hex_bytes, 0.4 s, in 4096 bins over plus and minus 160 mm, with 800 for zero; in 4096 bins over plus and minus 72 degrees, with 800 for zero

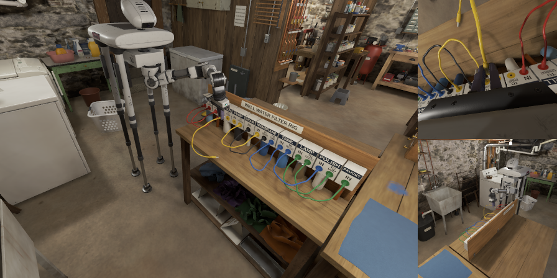R 92 547 974, 15 98 11, -57 0 82, 11. Base. Camera 1625, 2 59 81, 100 -4 0

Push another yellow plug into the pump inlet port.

648847AD67E3782783FF1800800800
